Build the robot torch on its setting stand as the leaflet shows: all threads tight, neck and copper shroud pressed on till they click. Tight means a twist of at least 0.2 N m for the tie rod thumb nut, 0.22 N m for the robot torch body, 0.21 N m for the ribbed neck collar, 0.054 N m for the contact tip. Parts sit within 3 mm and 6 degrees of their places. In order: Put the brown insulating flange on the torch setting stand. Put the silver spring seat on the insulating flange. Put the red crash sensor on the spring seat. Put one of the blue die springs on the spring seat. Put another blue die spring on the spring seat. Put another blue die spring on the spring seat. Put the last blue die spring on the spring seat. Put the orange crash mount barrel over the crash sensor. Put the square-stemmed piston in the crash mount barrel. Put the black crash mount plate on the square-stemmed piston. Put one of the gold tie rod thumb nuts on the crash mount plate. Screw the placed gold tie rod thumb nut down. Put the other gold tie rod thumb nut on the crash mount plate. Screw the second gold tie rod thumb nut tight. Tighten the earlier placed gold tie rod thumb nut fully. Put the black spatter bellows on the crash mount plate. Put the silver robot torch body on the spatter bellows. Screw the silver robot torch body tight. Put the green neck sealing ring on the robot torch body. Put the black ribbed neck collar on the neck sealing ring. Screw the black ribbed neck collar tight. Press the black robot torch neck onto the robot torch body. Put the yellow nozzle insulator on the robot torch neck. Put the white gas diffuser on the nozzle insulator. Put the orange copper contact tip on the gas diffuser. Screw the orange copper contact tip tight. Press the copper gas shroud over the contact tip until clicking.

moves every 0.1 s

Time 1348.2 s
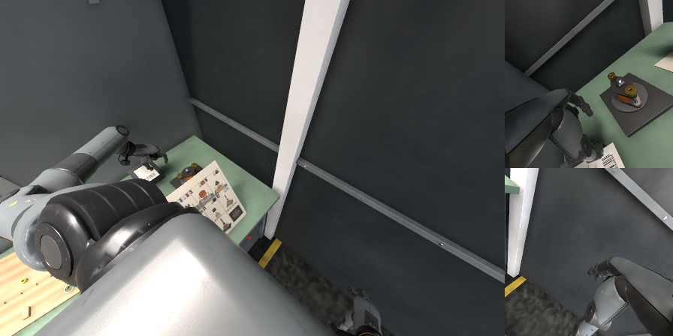C551 R577677243500600500564500577096t517487622i529606623m506607625r482607621e521602150 L387655379500600500436500423034t517488624i527419625m506456575r487460566e393577282 E540552

B498500500
B491500500
B480500500
B470500500
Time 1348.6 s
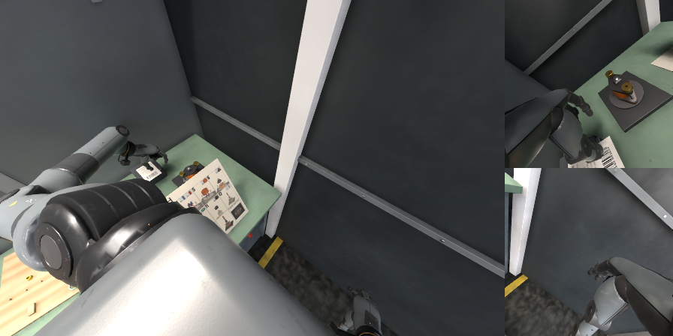C551 R577677242500600500564500577096t517487622i529606623m506607625r482607621e521602150 L387655378499600499436499424034t517488624i527419625m506456575r487460566e393577282 E540552

B461500500
B453500500
B446500500
B441500500
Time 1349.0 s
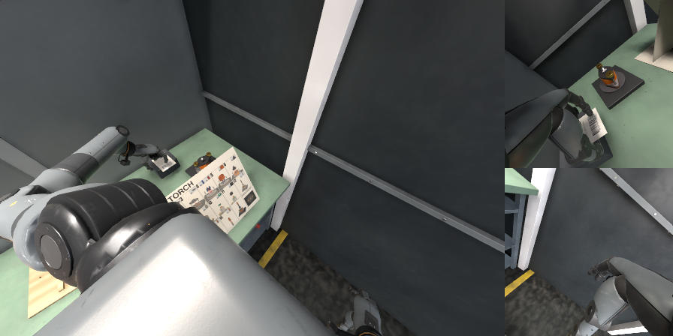C551 R577677243500600500564500577096t517487622i529606623m506607625r482607621e523602153 L387655378500600500436499424034t517488624i527419625m506456575r487460566e395577284 E540552

B437500500
B433500500
B433500500
B434500500
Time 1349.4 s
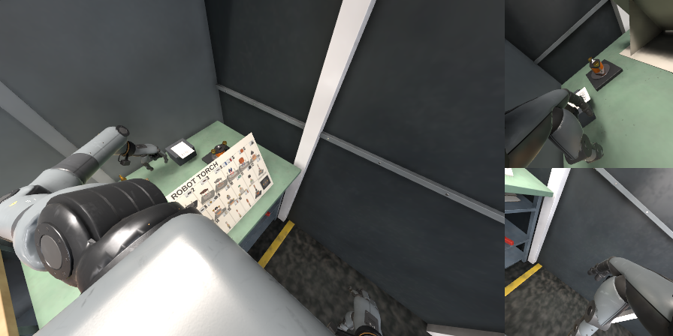C551 R577677243500600500564499577096t517487622i529606623m506607625r482607621e524602154 L388655379500600500436500424034t517488624i527419625m506456575r487460566e396577285 E540552

B436500500
B440500500
B446500500
B453500499
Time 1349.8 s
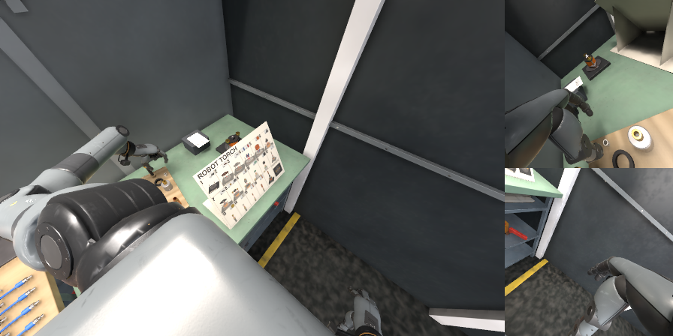C551 R577677243500600500564499577096t517487622i529606623m506607625r482607621e523602153 L388655379500600500436500424034t517488624i527419625m506456575r487460566e395577285 E540552

B462500499
B471500500
B480500500
B490500500
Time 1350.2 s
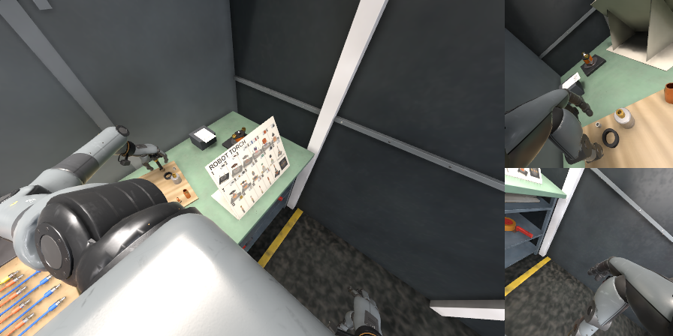C551 R577677243500600501564499577096t517487622i529606623m506607625r482607621e522602151 L388655379500600500436500424034t517488624i527419625m506456575r487460566e394577283 E540552

hold
hold
hold
hold
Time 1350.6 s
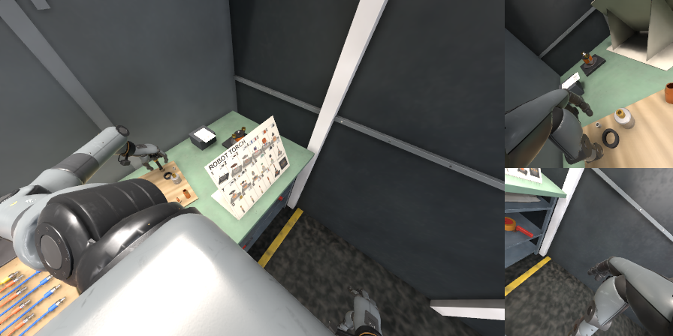C551 R577677243500600500564500577096t517487622i529606623m506607625r482607621e521602150 L387655378500600500436500424034t517488624i527419625m506456575r487460566e393577282 E540552

L499499499
hold
hold
hold
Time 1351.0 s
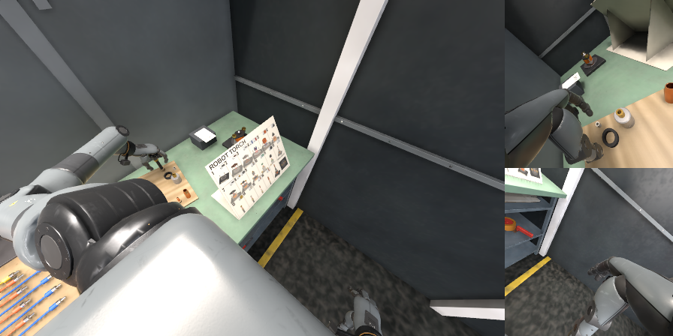C551 R577677243500600500564500577096t517487622i529606623m506607625r482607621e521602150 L387654379500600500436500424034t517488624i527419625m506456575r487460566e393577282 E540552

L501504502500505500500
L501509503500511500500
L501514505500514500500
L502517506500514500500
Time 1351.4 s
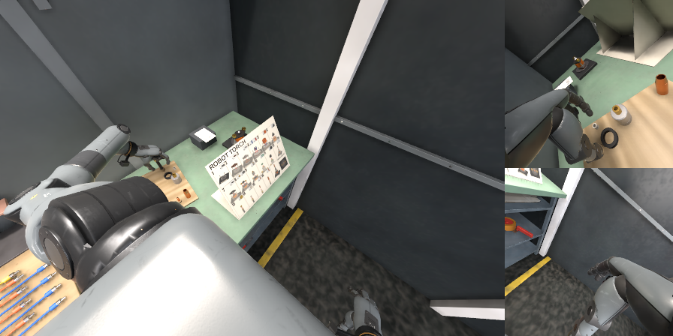C551 R577677243500600500564500577096t517487622i529606623m506607625r482607621e521602151 L388659380500600500424500435034t517488624i527419625m506456575r487460566e396580288 E540552

L502516504500511500500
L502513502500507500500
L501506500
hold
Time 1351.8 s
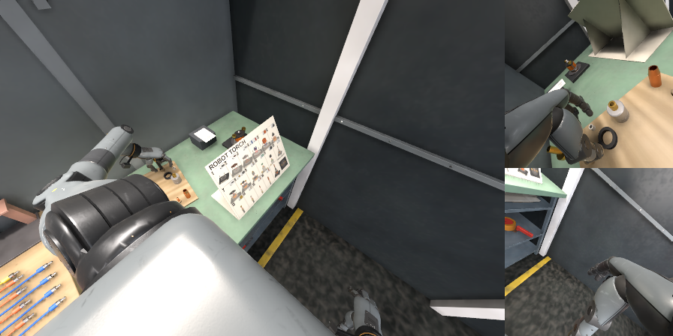C551 R577677243500600500564500577096t517487622i529606623m506607625r482607621e521602150 L389664381500600500418500442034t517488624i527419625m506456575r487460566e400583295 E540552

L499500499
hold
hold
hold
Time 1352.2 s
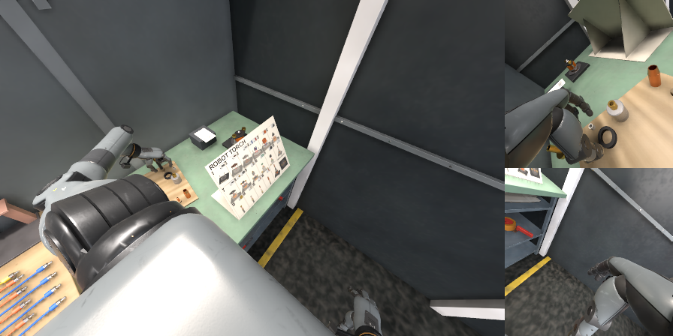C551 R577677243500600500564500577096t517487622i529606623m506607625r482607621e521602150 L388664381500600500419500442034t517488624i527419625m506456575r487460566e400583295 E540552

hold
hold
L501511500
L501521500
L501524501
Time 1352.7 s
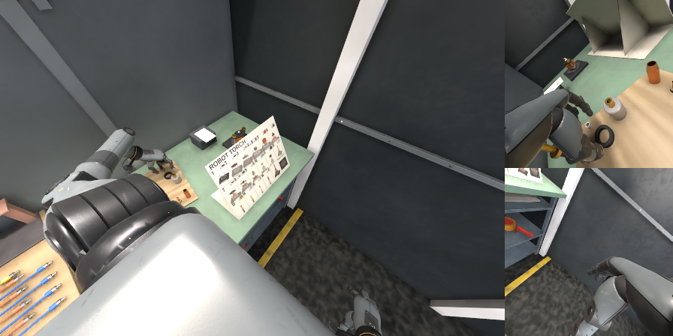C551 R577677243500600500564500577096t517487622i529606623m506607625r482607621e521602151 L389668381500600500419500442034t517488624i527419625m506456575r487460566e402586298 E540552

L500522501
L500518500
L500515499
L500511500
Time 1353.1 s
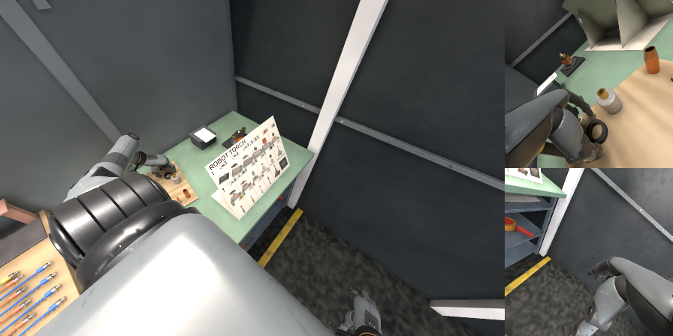C551 R577677243500600500564500577096t517487622i529606623m506607625r482607621e521602150 L389677381500600500419500442034t517488624i527419625m506456575r487460566e408589303 E540552

L500508500
L500505500
hold
hold
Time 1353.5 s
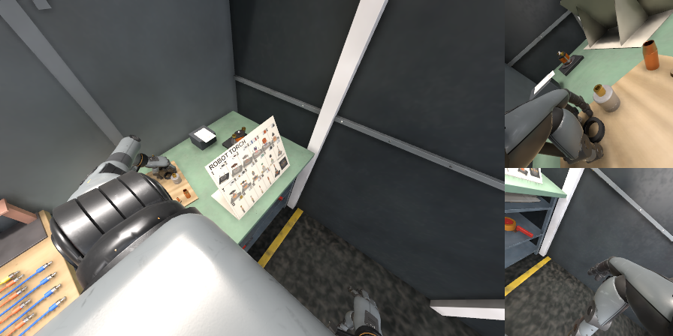C551 R577677243500600500564500577096t517487622i529606623m506607625r482607621e521602150 L389679381500600500419500442034t517488624i527419625m506456575r487460566e410589306 E540552

hold
Lt500493500i499505500
hold
Li499505500
Lt500496500i499505500
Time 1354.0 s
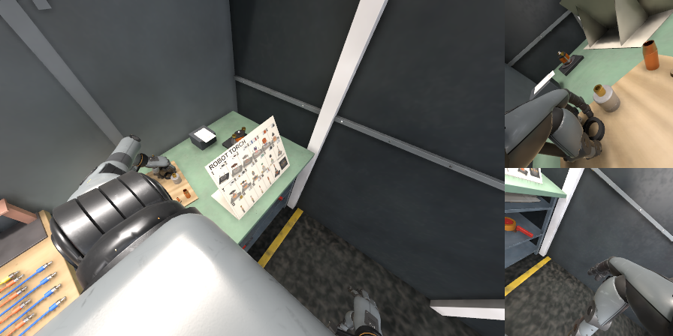C551 R577677243500600500564500577096t517487622i529606623m506607625r482607621e521602150 L389679381500600500419500442026t517482624i526423625m506456575r487460566e410589306 E540552

L500500500t500497500i499505500
Lt500497500i500502500
Li500503500
Lt501495499i500506499m500500497r500500498
Lr500500497
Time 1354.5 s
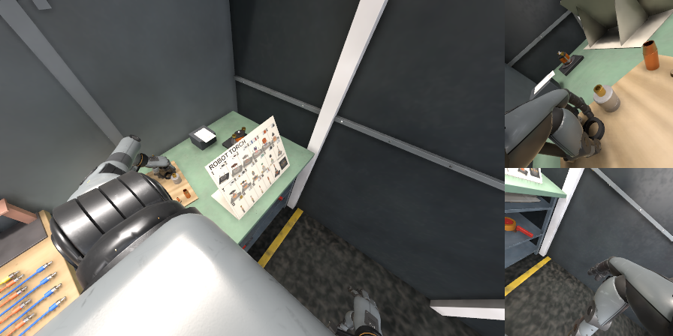C551 R577677243500600500564500577096t517487622i529606623m506607625r482607621e521602150 L389679381500600500419500442022t517480624i526426625m506456574r487460566e410589306 E540552

Lt501493499i500508499m500500497r500500497
Lm500500497r500500497
Lm500500497r500500497
Lt500494499m500500497r500500497
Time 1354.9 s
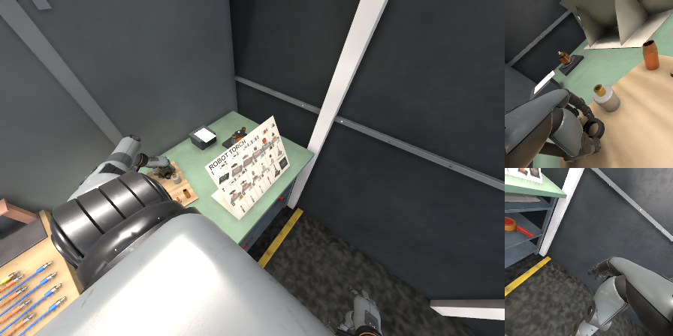C551 R577677243500600500564500577096t517487622i529606623m506607625r482607621e521602150 L389679381500600500419500442019t517478623i526429625m506456570r487460562e410589306 E540552

L500498500t500493499i499506499m500500497
L500495500m500500497r500499498
L500488500
L500480500
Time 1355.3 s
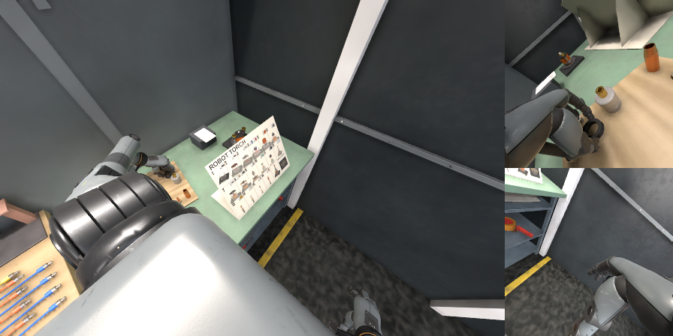C551 R577677243500600500564500577096t517487622i529606623m506607625r482607621e521602150 L389676381500600500419500442017t516476623i526430625m506456566r487459559e408589303 E540552

L500472500t502494499i500506499m500499499r500499499
L500467500e480483482
L501465500
L501466500
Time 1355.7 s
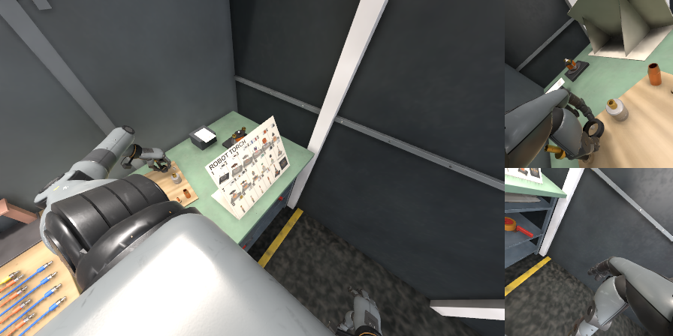C551 R577677243500600500564500577096t517487622i529606623m506607625r482607621e521602150 L389663381500600500419500442017t516476623i526431625m506455565r487458558e400582295 E540552

L500472500
L500479500
L500488500
L500495500
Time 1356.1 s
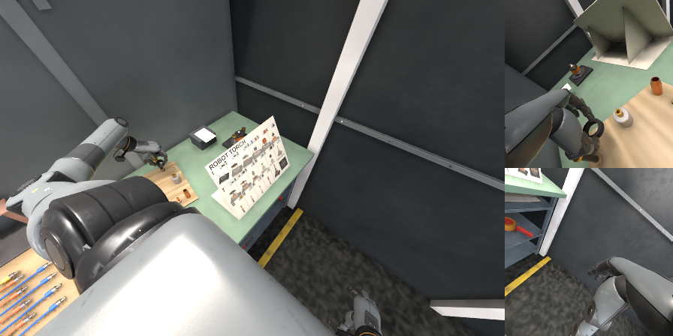C551 R577677243500600500564500577096t517487622i529606623m506607625r482607621e521602150 L389654381500600500419500442016t516476623i526431625m506455565r487458558e396578291 E540552

hold
hold
hold
B503500500
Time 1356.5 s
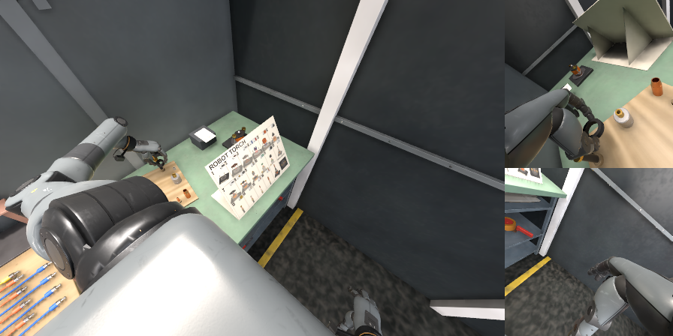C551 R577677243500600500564500577096t517487622i529606623m506607625r482607621e521602150 L389653381500600500419500442016t516476623i526431625m506455565r487458558e396578291 E540552

B511500500
B523500500
B534500500
B545500500
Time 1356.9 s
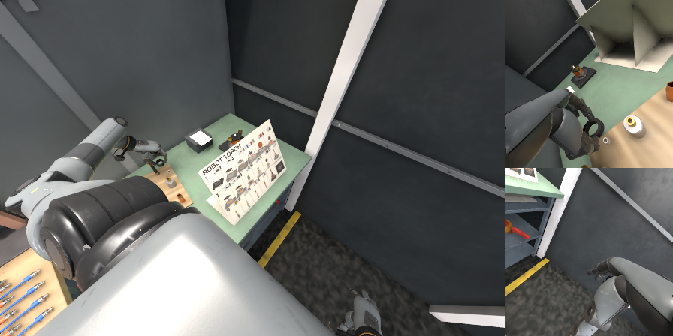C551 R577677243501600501564499577096t517487622i529606623m506607625r482607621e520602149 L389653382500600501419501442016t516476623i526431625m506455565r487458558e395578290 E540552

B553500500
B559500500
B563500500
B565500500
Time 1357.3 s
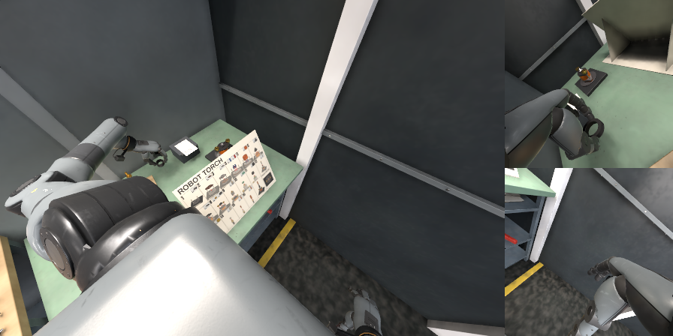C551 R577677243500600500564500577096t517487622i529606623m506607625r482607621e519602148 L389653381500600500419500442016t516476623i526431625m506455565r487458558e394578289 E540552

B563500500
B559500500
B553500500
L498499498500500500500 B546500500
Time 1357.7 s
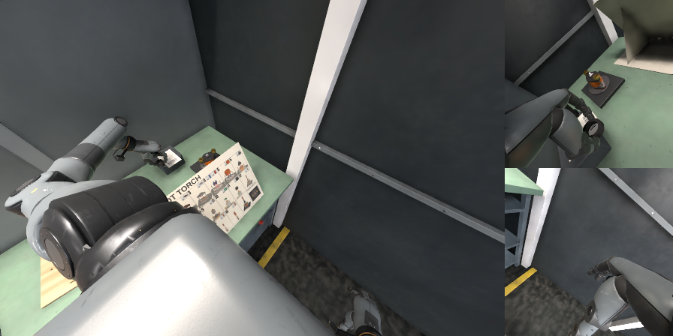C551 R577677243500600500564500577096t517487622i529606623m506607625r482607621e519602148 L388653381500600500419500442016t516476623i526431625m506455565r487458558e394578289 E540552

B536500501
B525500501
B513500500
hold
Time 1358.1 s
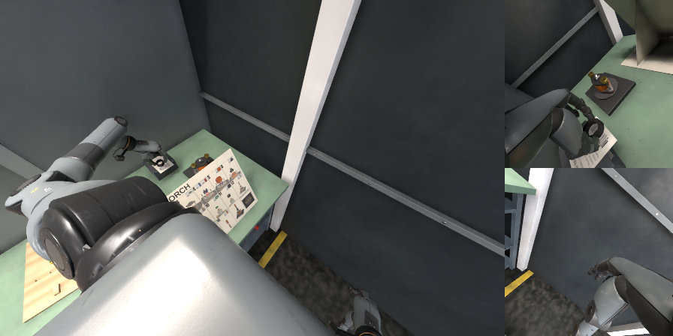C551 R577677242500600500564500577096t517487622i529606623m506607625r482607621e520602149 L388653381500600500419499442016t516476623i526431625m506455565r487458558e395578290 E540552

hold
hold
hold
hold
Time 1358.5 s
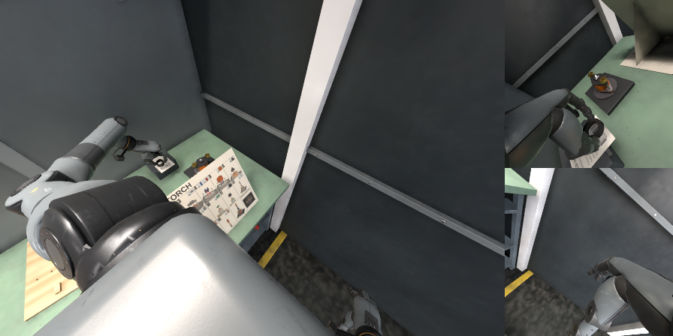C551 R577677243500600500564500577096t517487622i529606623m506607625r482607621e521602151 L389653381500600500419500442016t516476623i526431625m506455565r487458558e396578292 E540552

L516496504500506500500
L531492507500512500500
L543492510500517500500
L551496512500520500500
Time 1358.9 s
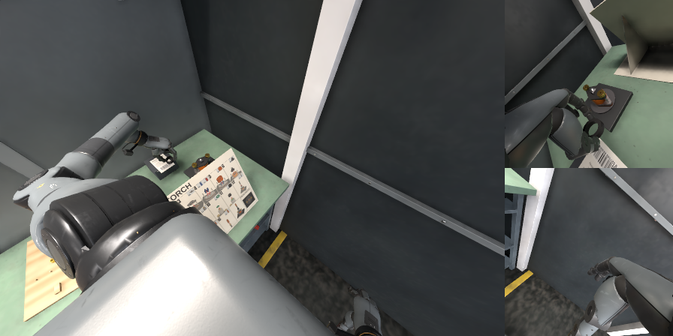C551 R577677243500600500564499577096t517487622i529606623m506607625r482607621e521602151 L403651385500600500409500459016t516476623i526431625m506455565r487458558e397578295 E540552

L555499513500522500500
L554500513499521500500
L550501512499520500500e517503526
L545503510500518499500t500495499e518503525
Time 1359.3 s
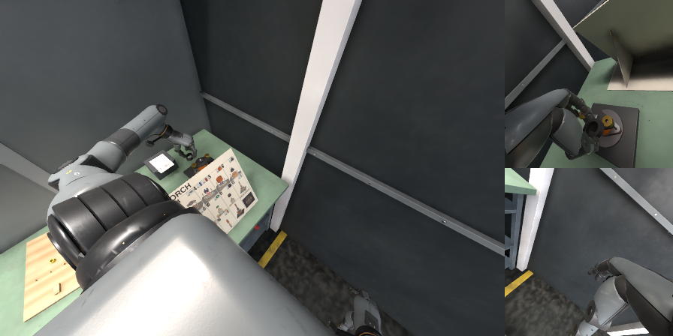C551 R577677243500600500564500577096t517487622i529606623m506607625r482607621e521602150 L426651390499600500401499490016t516476623i526431625m506455565r487458558e404580305 E540552

L535504508500514499500
L523505505500509500500
L512504502
hold
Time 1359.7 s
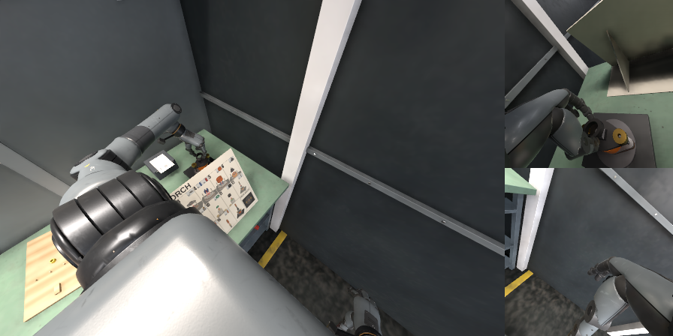C551 R577677243500600500564500577096t517487622i529606623m506607625r482607621e521602150 L435653392500600500400500501016t515476623i526431625m506455565r487458558e409582311 E540552

hold
hold
hold
hold
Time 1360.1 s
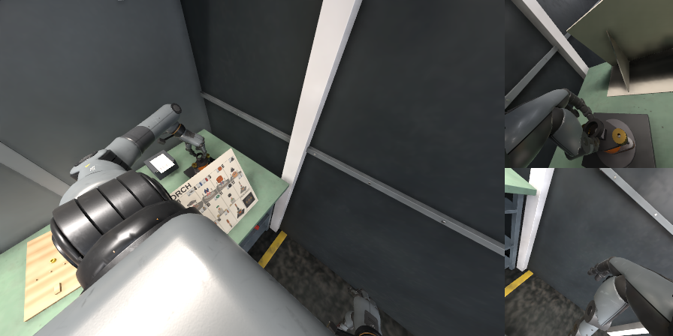C551 R577677243500600500564500577096t517487622i529606623m506607625r482607621e521602150 L435653392500600500400500501016t515476623i526431625m506455565r487458558e409582311 E540552

L500500500500507500500t502496500
L500501500500514500500
L501501500500517500500t502497500i500504499m500501501r500500501
L501501500500517500500
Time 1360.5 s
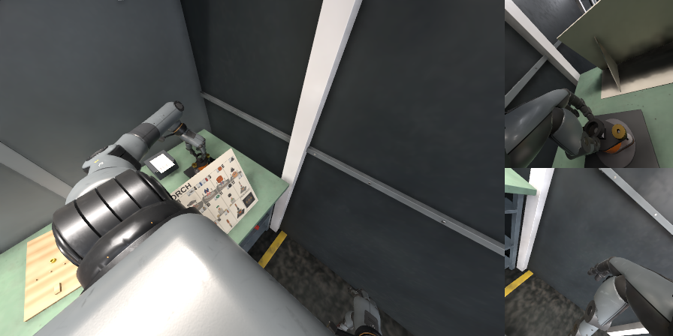C551 R577677243500600500564500577096t517487622i529606623m506607625r482607621e521602150 L435654392500600500402500521017t516477624i526431625m506456566r487458558e413582315 E540552

L501500500500516500500t501496499m500500502r500500502
L501500499500516500500
L500501499499517500500
L500501500499517500500
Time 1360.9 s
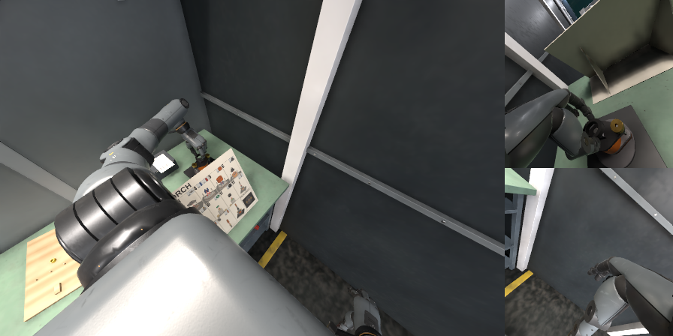C551 R577677243500600500564500577096t517487622i529606623m506607625r482607621e521602151 L435654392501600500411501545017t516477623i526431625m506455567r487458560e420582322 E540552

L501500500500516501500m500501501
L502500500500515501500r500501501
L501500500500509500500t500496500
hold
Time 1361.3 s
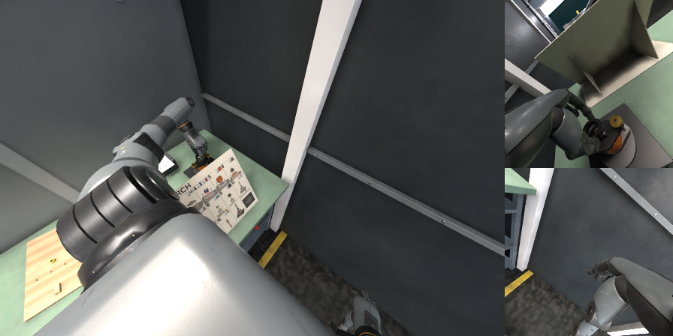C551 R577677243500600500564500577096t517487622i529606623m506607625r482607621e521602150 L435654392500600500420500560017t516477624i526431625m506456568r487459561e425581326 E540552

hold
hold
hold
L500502499
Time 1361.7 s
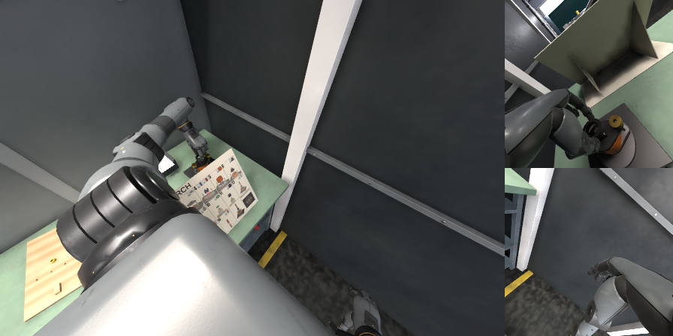C551 R577677243500600500564500577096t517487622i529606623m506607625r482607621e521602150 L435654392500600500420500560017t515477624i526431625m506456568r487459561e426581326 E540552

L500504498
L500505499
L500505500
L500505500
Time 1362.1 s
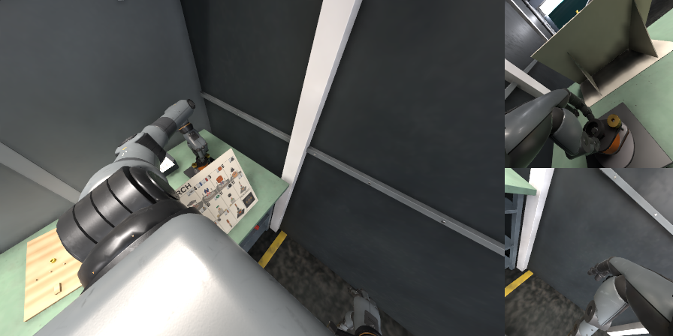C551 R577677243500600500564500577096t517487622i529606623m506607625r482607621e521602150 L435656391500600500420500560017t515477624i526431625m506456568r487459561e426582327 E540552

L500505500
hold
hold
hold
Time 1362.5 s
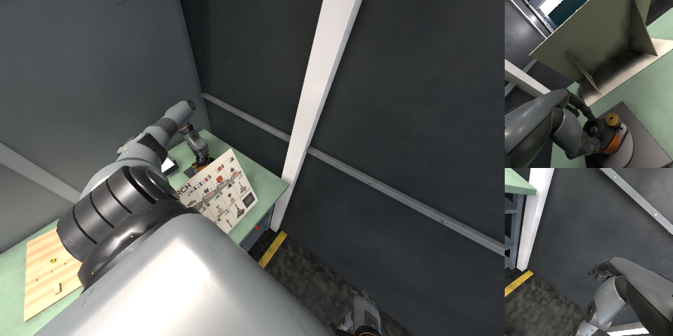C551 R577677243500600500564500577096t517487622i529606623m506607625r482607621e521602150 L435657391500600500420500560019t515478624i526430625m506456568r487459561e427582327 E540552

Lt501497500i500502500
L501501500t500499500i500501500
L501503500t500500499i500500499
L500503500t500501500i500500499
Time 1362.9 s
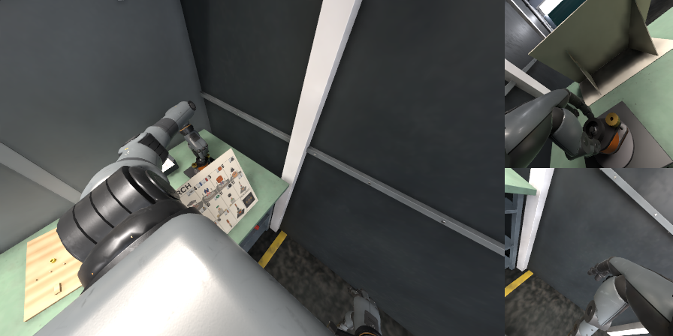C551 R577677243500600500564500577096t517487622i529606623m506607625r482607621e521602150 L435658391500600500420500560022t515481624i526427625m506456568r487459561e428582327 E540552

L500503500t500501500i500499500
L500503499
L500503499t501500500
L499503500
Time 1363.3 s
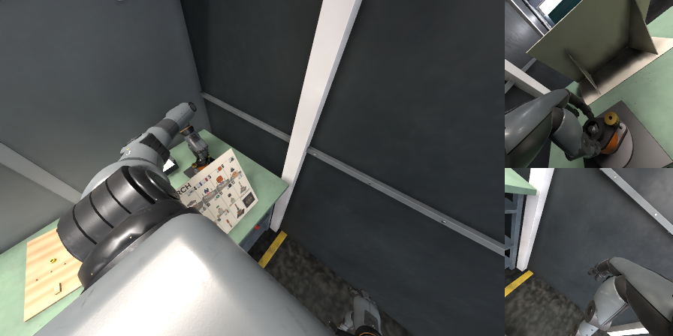C551 R577677243500600500564500577096t517487622i529606623m506607625r482607621e521602150 L435660391500600500420500560024t515482624i526426625m506456568r487459561e429583327 E540552

L500503500
L500502500
L500502500
hold
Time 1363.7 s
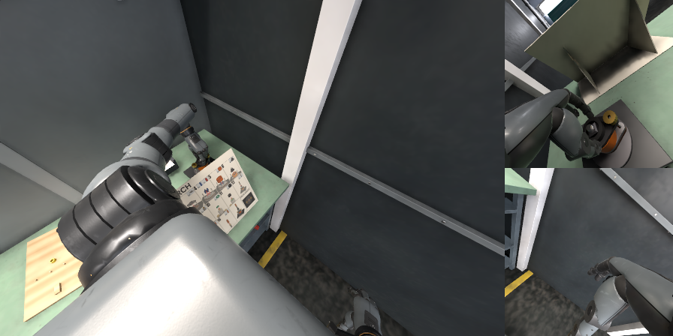C551 R577677243500600500564500577096t517487622i529606623m506607625r482607621e521602150 L435661391500600500420500560025t515482624i526426625m506456568r487459561e430583328 E540552

L500501500t500499499i500501499
hold
hold
Lt502498500m500500507r500501506
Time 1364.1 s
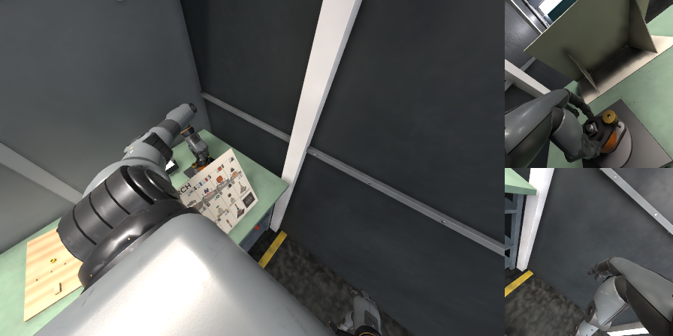C551 R577677243500600500564500577096t517487622i529606623m506607625r482607621e521602150 L435661391500600500420500560024t515482623i526426624m506456569r487459561e430583328 E540552

Lt502495500i500503500m500500505r500501504
Lt501498500i500502500m500500501r500500501
Lt499501500i500500499m500500495r500499496
Lt499502500i500499500
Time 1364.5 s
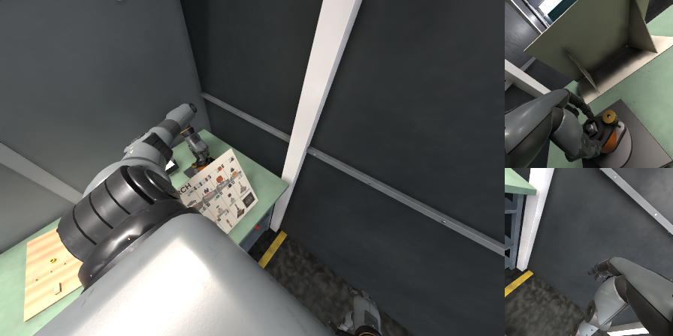C551 R577677243500600500564500577096t517487622i529606623m506607625r482607621e521602150 L435661391500600500420500560025t516482623i526426624m506457570r487459562e430583328 E540552

Lt499503500i500498500
Li500497501
Lt500504500i500497500m500500502r500500501
Lt501503500i500497500m500500504r500501503
Lm500500505r500501504
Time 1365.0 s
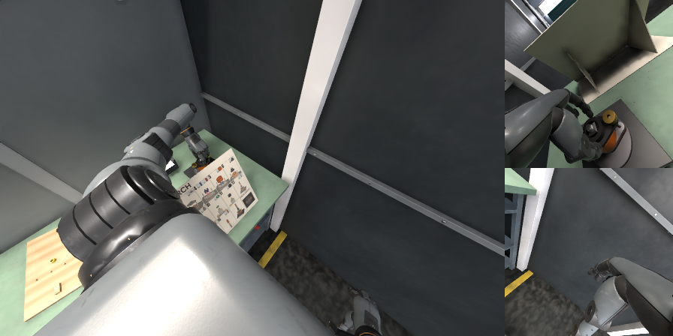C551 R577677243500600500564500577096t517487622i529606623m506607625r482607621e521602150 L435661391500600500420500560030t516486624i526422625m506457570r487459562e430583328 E540552

Lr500500504
Lm500499502
L501498500
L501494500i500499500m500500501
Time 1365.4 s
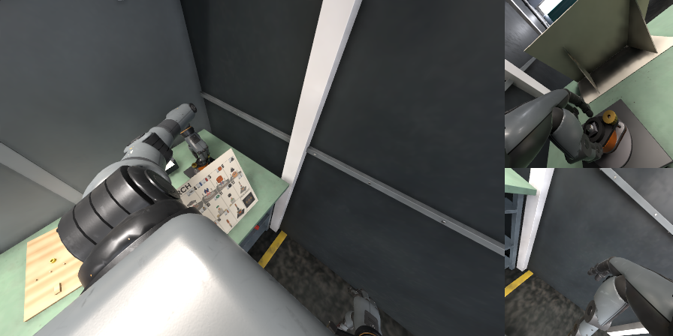C551 R577677243500600500564500577096t517487622i529606623m506607625r482607621e521602150 L435661391500600500420500560032t516487623i526421625m506456574r487460566e430583328 E540552

L500490500m500500501
L500486500
L493484495
L482483486500501500500
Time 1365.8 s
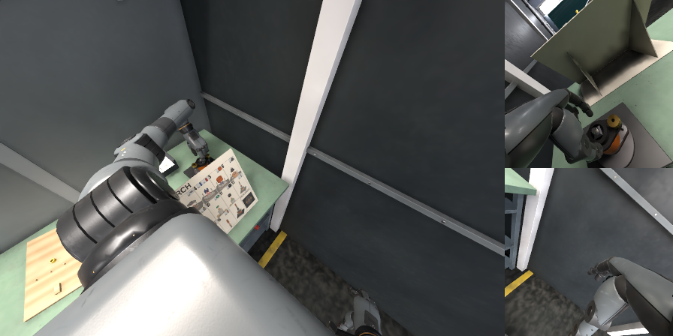C551 R577677243500600500564500577096t517487622i529606623m506607625r482607621e521602150 L434655391500600500420500560032t516487623i527421624m506456575r487459566e424582325 E540552

L470486476
L460490467500501500500e459487470
L454495463e462485469
L454498462499501499500
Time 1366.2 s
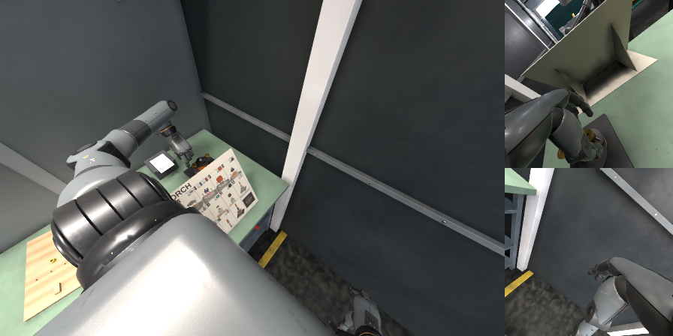C551 R577677243500600500564500577096t517487622i529606623m506607625r482607621e521602150 L418650378499600500421499561032t516487623i527421624m506456575r487459566e408576313 E540552

L454501462499502499500
L454504463
L456509464500501500500
L459512467500501500500
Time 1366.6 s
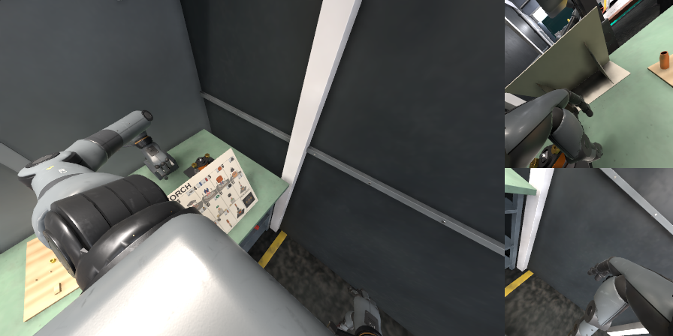C551 R577677243500600500564500577096t517487622i529606623m506607625r482607621e521602150 L398652361500600500422500563032t516487623i527421624m506456575r487459566e398573300 E540552

L468515474499501501500
L479517484499501501500
L490514492e502503502
hold
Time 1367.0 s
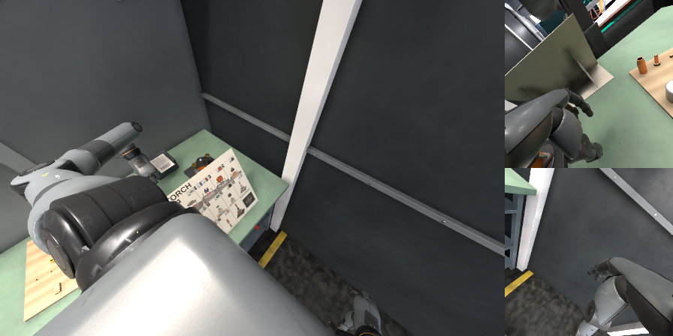C551 R577677243500600500564500577096t517487622i529606623m506607625r482607621e521602150 L388659353500600500423500563032t516487623i527421624m506456575r487459566e397575297 E540552

L500501500
hold
hold
B497500500
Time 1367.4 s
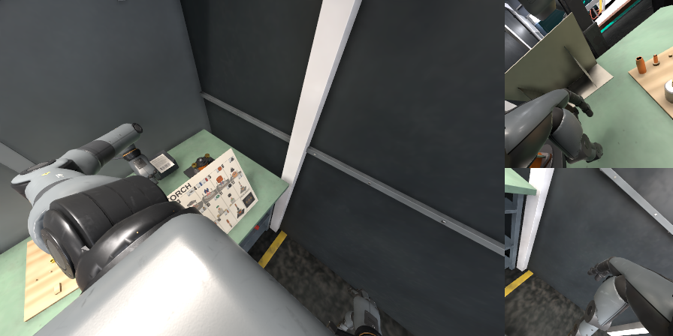C551 R577677243500600500564500577096t517487622i529606623m506607625r482607621e521602151 L388659353500600500423500563032t516487623i527421624m506456575r487459566e397575298 E540552

B486500500
B472500500
B459500500
B449500500
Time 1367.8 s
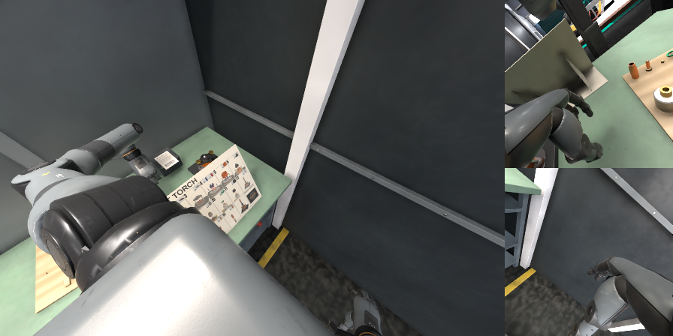C551 R577678242500600500564500577096t517487622i529606623m506607625r482607621e520602149 L387660353499600499423500563032t516487623i527421624m506456575r487459566e396574296 E540552

B443500500
B442500500
B444500500
B450500500
